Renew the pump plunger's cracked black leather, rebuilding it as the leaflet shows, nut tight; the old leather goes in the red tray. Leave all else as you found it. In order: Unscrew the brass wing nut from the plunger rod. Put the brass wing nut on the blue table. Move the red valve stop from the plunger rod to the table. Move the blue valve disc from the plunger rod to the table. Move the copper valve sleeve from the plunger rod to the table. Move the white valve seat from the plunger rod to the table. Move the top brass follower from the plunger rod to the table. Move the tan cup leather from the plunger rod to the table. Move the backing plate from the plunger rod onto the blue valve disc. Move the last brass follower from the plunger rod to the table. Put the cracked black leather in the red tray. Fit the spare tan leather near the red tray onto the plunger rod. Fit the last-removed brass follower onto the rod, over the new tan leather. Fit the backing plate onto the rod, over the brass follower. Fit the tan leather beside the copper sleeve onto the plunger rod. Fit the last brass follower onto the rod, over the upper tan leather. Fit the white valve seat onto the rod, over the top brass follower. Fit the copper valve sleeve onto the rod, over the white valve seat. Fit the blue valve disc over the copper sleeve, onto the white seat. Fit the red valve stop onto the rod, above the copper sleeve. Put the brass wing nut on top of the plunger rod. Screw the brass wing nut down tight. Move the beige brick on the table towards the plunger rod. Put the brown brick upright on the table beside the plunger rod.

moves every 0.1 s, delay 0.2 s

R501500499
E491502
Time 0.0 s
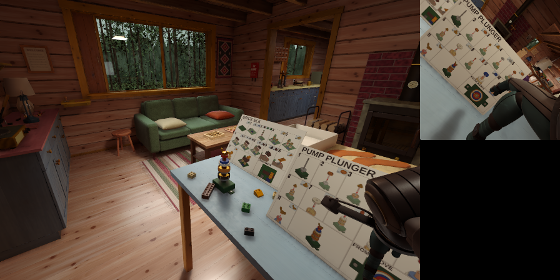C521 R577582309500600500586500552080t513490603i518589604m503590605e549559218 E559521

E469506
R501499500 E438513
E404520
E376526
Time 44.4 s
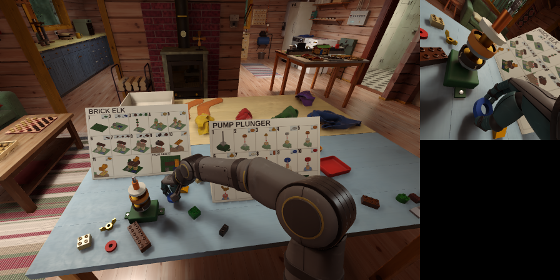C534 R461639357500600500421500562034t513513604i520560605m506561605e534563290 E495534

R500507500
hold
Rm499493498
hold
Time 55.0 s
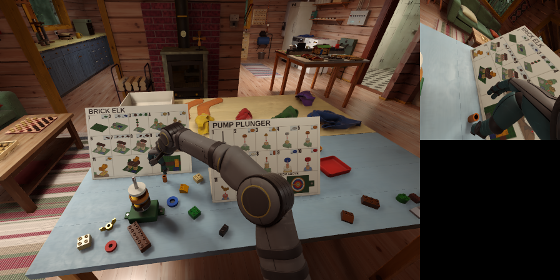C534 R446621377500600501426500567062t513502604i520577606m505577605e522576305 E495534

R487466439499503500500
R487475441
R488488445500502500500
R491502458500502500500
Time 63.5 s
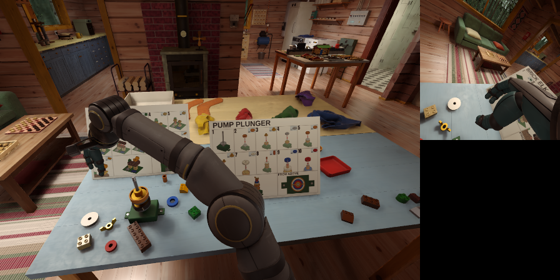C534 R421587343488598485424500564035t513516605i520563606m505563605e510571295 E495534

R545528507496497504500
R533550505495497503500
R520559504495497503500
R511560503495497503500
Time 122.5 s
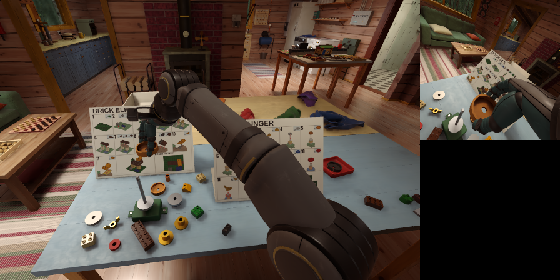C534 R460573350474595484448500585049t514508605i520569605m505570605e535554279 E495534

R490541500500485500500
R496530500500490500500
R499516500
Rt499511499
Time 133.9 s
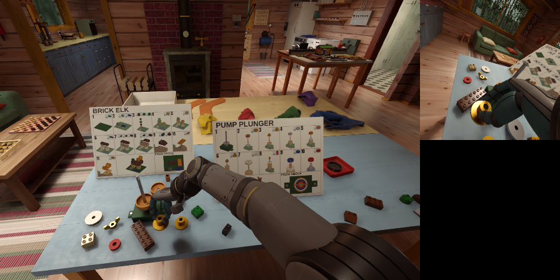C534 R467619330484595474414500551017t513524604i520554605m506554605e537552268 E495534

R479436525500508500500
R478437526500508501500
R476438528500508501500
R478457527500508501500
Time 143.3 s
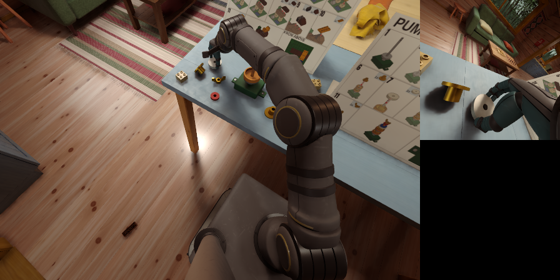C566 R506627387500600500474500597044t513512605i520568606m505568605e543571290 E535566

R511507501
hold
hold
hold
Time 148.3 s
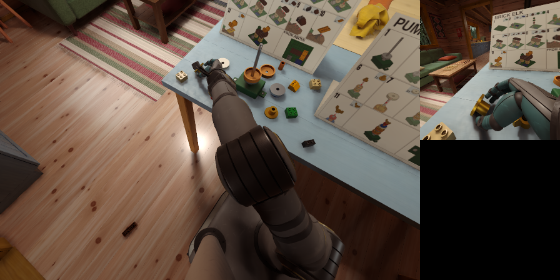C566 R493628376439564546560500580037t512514605i520565606m505565606e515559265 E535566

hold
Rt500503500i500497500m500497500
Rt500505500i500494500m500494500
Rt500505500
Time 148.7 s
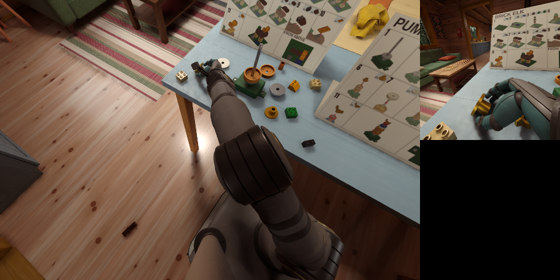C566 R493628376439564546560500580037t512514605i520565606m505564606e514560266 E535566

Rt500505500i500494500m500494500
Rt500505500i500494500m500494500
Rt500505500i500494500m500494500
Rt500505500i500494500m500494500
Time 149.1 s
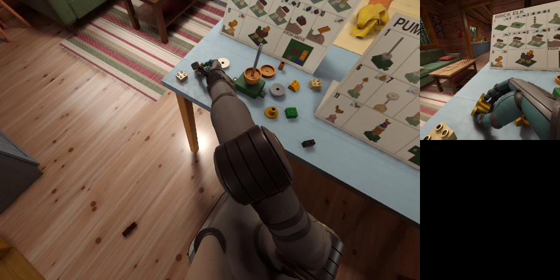C566 R493628376439564546560500580025t513520605i520558606m505558606e514560266 E535566

Rt500500499i500494500
Rt500503499i500498499m500498499
Rt501508498i499497499m500497498
Rt501514497i499497498m500496497
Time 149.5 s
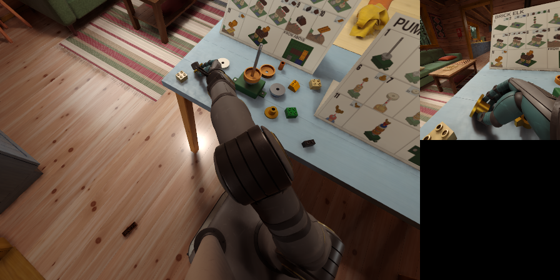C566 R493628376439564546560500580019t513521605i520553606m505553606e514560266 E535566

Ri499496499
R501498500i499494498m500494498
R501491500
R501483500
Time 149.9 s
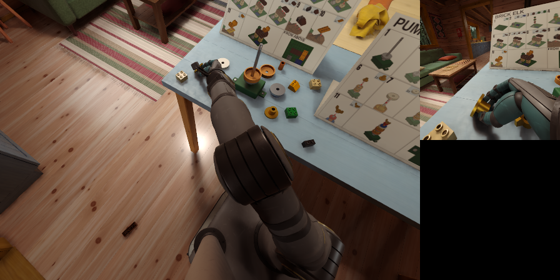C566 R493628376439564546560500580018t513523604i520554606m505554605e514560266 E535566

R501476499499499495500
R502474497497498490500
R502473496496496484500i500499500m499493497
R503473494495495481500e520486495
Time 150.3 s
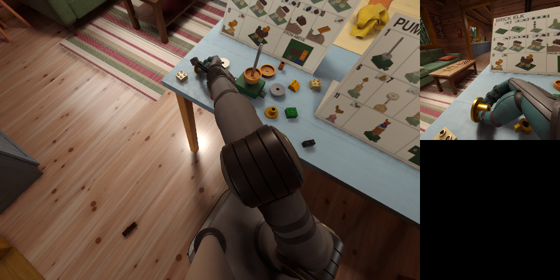C566 R493623376440566545560499580014t513524604i519549604m506554606e516558265 E535566

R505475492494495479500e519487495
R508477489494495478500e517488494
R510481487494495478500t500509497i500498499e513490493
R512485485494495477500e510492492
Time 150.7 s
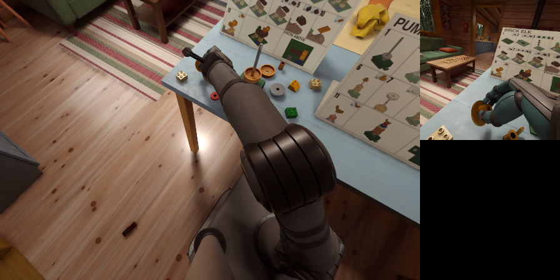C566 R494615374454580538554491583014t513525604i519549605m505554606e522553263 E535566

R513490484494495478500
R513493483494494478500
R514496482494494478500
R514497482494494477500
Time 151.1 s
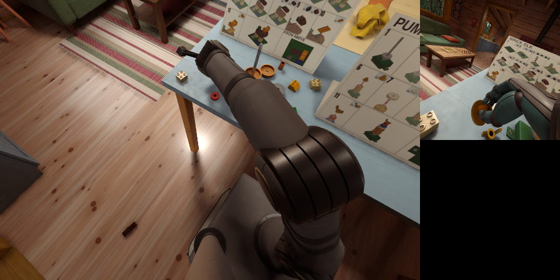C566 R499611369474592530546484587013t513525604i520548604m505554606e526550260 E535566

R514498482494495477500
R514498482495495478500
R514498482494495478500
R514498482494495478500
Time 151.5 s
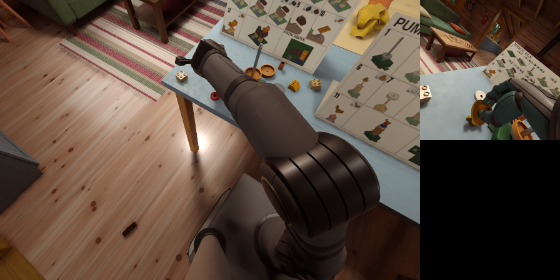C566 R504611362497597523535479591013t513525604i520548604m505554606e527549257 E535566

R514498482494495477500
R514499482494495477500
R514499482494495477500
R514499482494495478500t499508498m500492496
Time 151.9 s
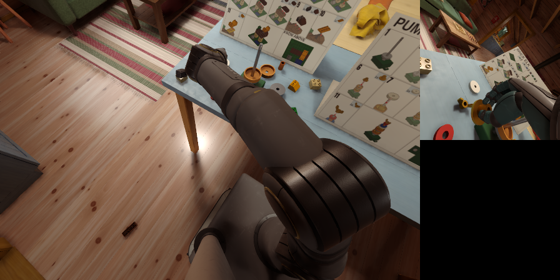C566 R509610356521596517524478594013t514525604i520548604m505554606e527547255 E535566

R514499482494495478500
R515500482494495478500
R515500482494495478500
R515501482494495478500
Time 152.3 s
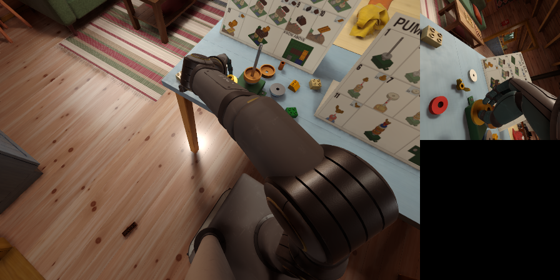C566 R514610350544589513513479597013t513525604i520548604m505554605e528547253 E535566

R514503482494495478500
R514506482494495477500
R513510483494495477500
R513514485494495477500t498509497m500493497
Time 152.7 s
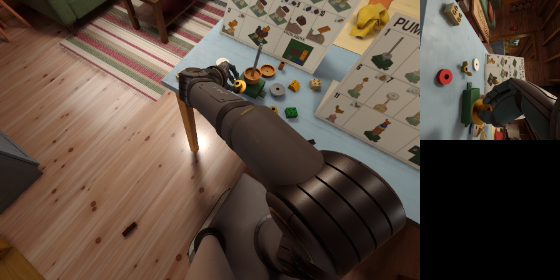C566 R519610344565575511502484599013t513525604i520548604m505554605e528546251 E535566

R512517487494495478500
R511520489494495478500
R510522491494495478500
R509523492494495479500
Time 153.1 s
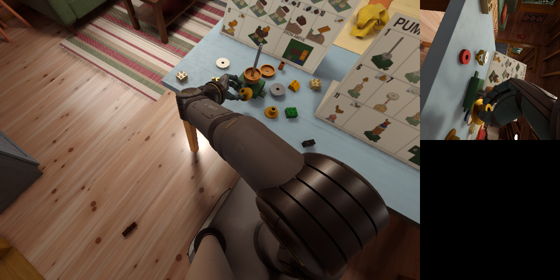C566 R524615339582557511493491599013t513525604i520548604m505554605e525547251 E535566

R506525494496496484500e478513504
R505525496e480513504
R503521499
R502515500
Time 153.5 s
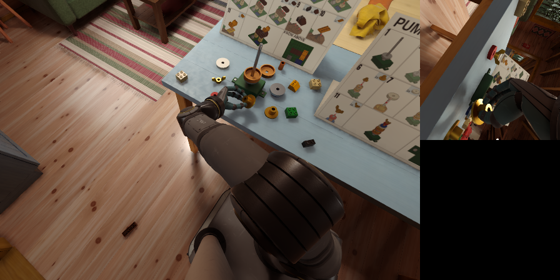C566 R527622337592538513487499599013t513525604i520548604m505554605e519551252 E535566

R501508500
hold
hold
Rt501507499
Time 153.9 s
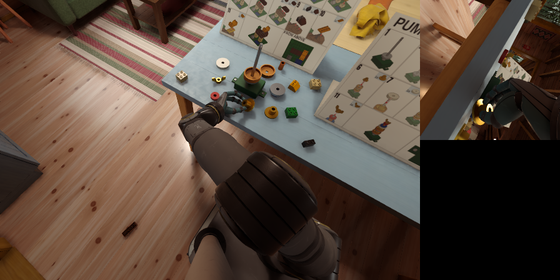C566 R527627337592536513486500599013t511525603i520548604m505555605e515553254 E535566

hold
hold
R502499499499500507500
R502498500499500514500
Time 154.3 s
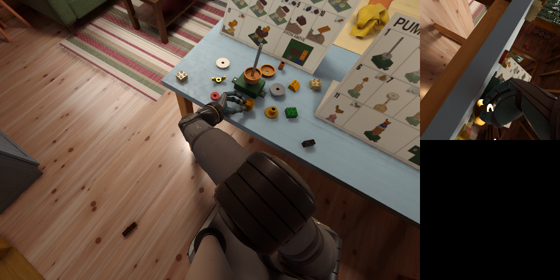C566 R527627337592536513486500599013t511526604i520548604m505555605e515554254 E535566

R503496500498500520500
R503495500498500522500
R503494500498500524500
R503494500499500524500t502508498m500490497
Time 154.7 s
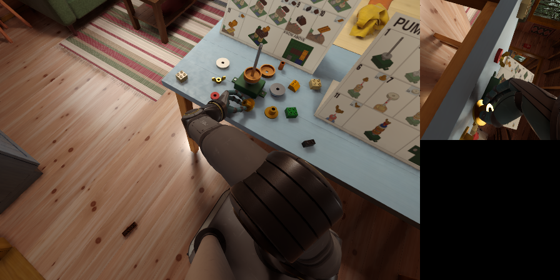C566 R527626337586550513486499599013t511525604i520548604m505555605e519551253 E535566

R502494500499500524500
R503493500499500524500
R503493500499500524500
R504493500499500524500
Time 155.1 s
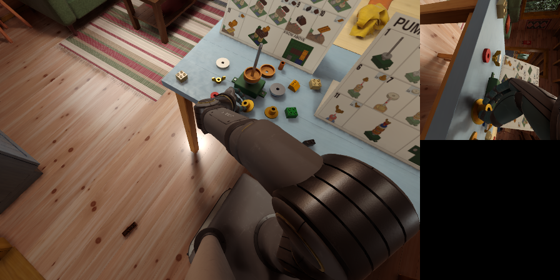C566 R527625337567573511487497599013t513525604i520548604m505554606e531544249 E535566

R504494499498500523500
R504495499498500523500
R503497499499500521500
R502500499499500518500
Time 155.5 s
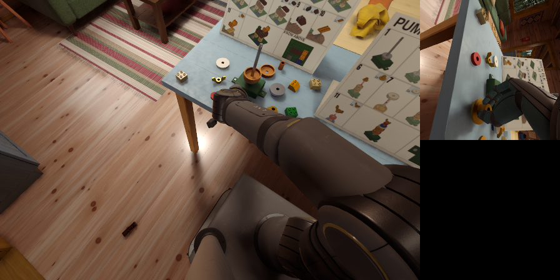C566 R527624337548587510488495599013t513525604i520548604m505554606e539542246 E535566

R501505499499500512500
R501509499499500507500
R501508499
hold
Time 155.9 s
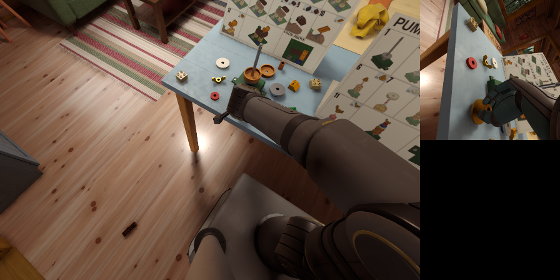C566 R527626336530595509489494599013t513525604i520548604m505554606e544541244 E535566

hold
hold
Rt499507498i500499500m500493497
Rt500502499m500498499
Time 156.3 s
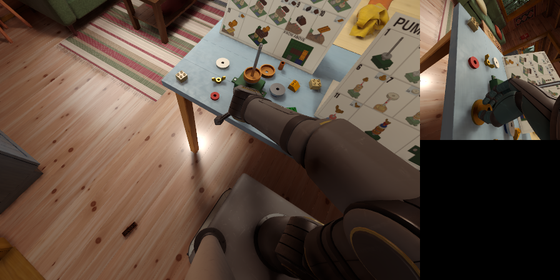C566 R527627336529595509489494599013t513525604i520548604m505554606e544541244 E535566

Rt500499500i500501500m500501500
Rt500499500i500502500m500501500
Rt501498500i500503500m500502500
Rt501497500i500503500m500502500
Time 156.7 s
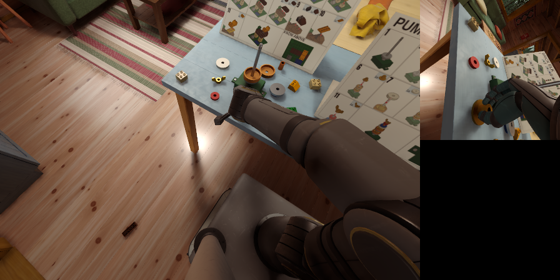C566 R527627336529595509489494599015t513524604i520548604m505555606e544541244 E535566

Rt500494500i500507501m500506500
Rt500491500i500512501m500509499
Rt500493500i500512501m500507499
Rt500496500i500509501
hold
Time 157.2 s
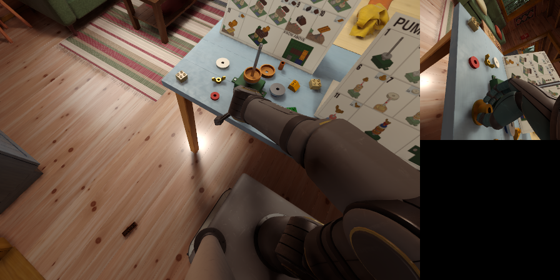C566 R527627336529595509489494599027t513518604i520555604m506561606e544541244 E535566

hold
R501500500500500501500i500501500
R502499500498499506500
R504497500496497512500
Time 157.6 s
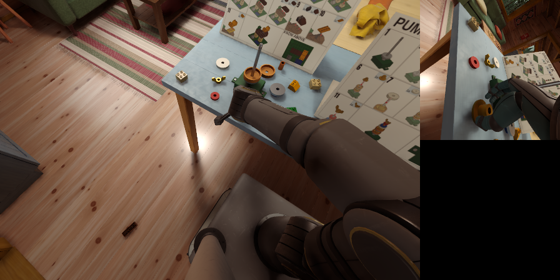C566 R527627336529595509489494599037t513514604i520564605m506565605e544541244 E535566

R505496500495495518500
R506495501494494520500
R506495501495494521500
R506495502495495521500
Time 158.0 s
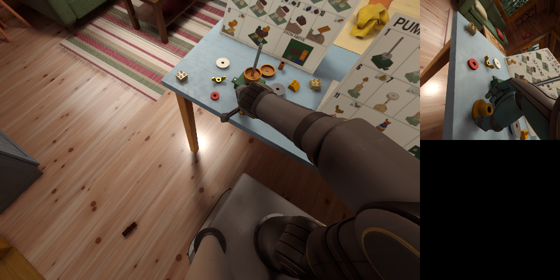C566 R527626336513599504485498599038t513514604i520564605m506565605e547541243 E535566

R507496501495495521500
R507498502494494522500
R506499502495494522500
R504500503496494522500
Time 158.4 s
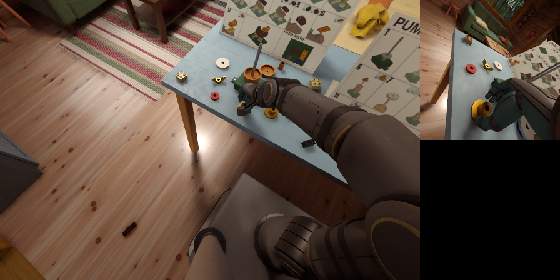C566 R528626336493600498481500598038t513514604i520564605m506565605e548541243 E535566

R503499502498495516500
R502499502
hold
hold
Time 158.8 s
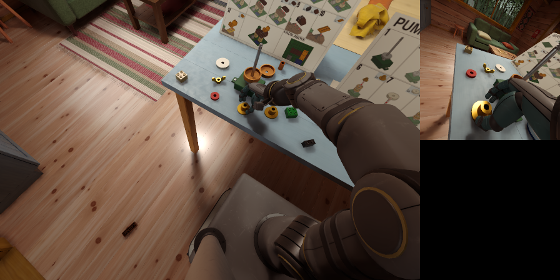C566 R529626336472596492475500597038t513514604i520564605m506565605e546542248 E535566

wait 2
R501501499t500501500m500499500
R501502499t500505500i500497500m500497500
R501502500t500502500i500498500m500498500
Rt500505500i500495500m500495500
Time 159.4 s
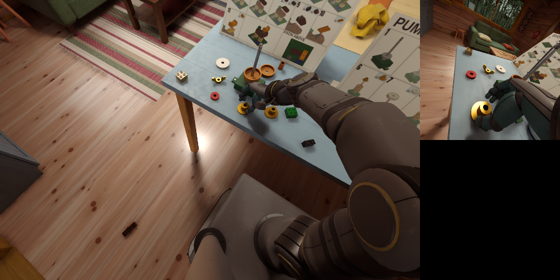C566 R529626336470595492474500597037t513514604i520564605m506565605e546542248 E535566

Rt500504500i500495500m500495500
Ri500495500m500495500
Rt500503500i500495500m500495500
Rt500503500i500495500m500495500
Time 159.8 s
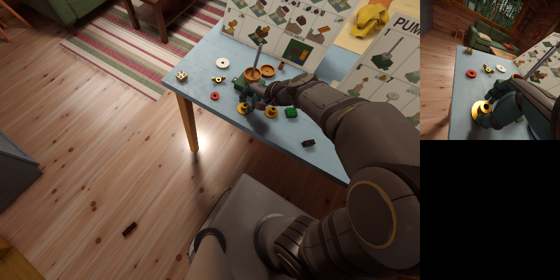C566 R529626336470595492474500597028t513519604i520560605m505560605e546542249 E535566

Rt499504500i500495500m500495500
Ri500495500m500495500
Rt499500500i500499500m500499500
Rt501504499i500499499m500498499
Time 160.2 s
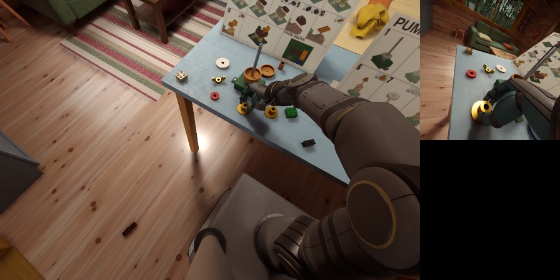C566 R529626336470595492474500597020t513522604i520554605m505555605e546542249 E535566

Rt501509498i499497499m500497498
R501498500t501512497i499496499m500495498
R501490500500501500500
R501478500t501511497i500494498m499494498
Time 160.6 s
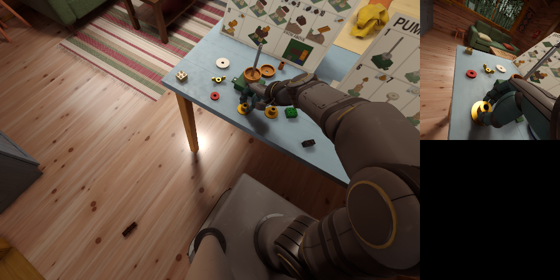C566 R529626336470595492474500597018t513523604i520553605m506554605e546542249 E535566

R502460502500502501500t501507499i500496499m499495499
R503445505500503501500
R504435511500504500500t501508498i499496499m500495498
R505432515500504500500t501510498
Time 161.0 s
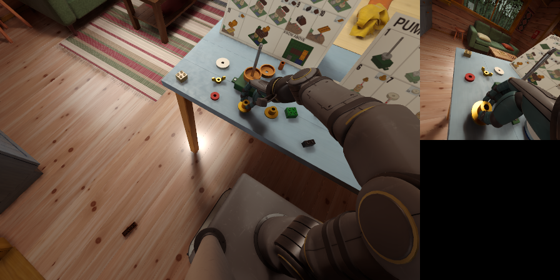C566 R529620336470595492475500597017t513524604i520553605m505554605e548541246 E535566

R507432520500504500500t501511497i499495499m500494498
R508434524500504500500
R509435527500504500500m500494498
R509437529500504500500i499495498e479505529
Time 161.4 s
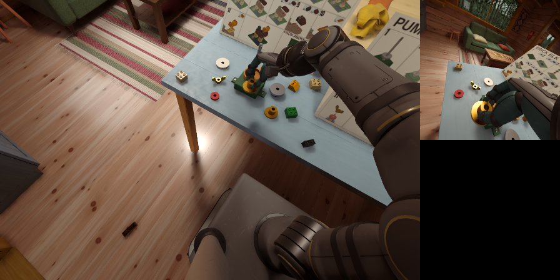C566 R530599341470595494479500598017t513523605i520553605m505553605e551541242 E535566

R510438532500504500500
R509445533500504500500
R507474530
R506507524501503500500
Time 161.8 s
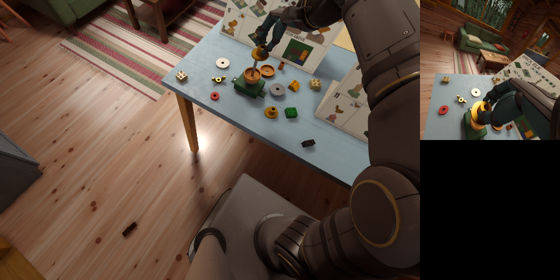C566 R533578350469595495484500599016t513524605i520552605m505553606e545542250 E535566

R504524515
R503525507501502501500
R502516502
hold
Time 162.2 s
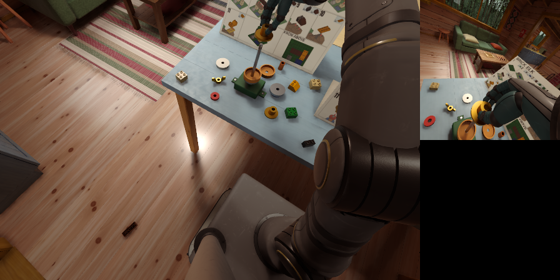C566 R535576359469595496487500599016t513524605i520552605m506553606e541546260 E535566

R501502500500500500500
hold
hold
R501500500
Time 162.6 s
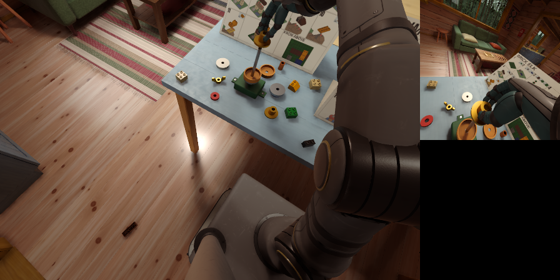C566 R535579360469595496488500599016t513524605i520552605m506553606e541546259 E535566

R501501500
R501502500
R501503500
R501504500
R501505500
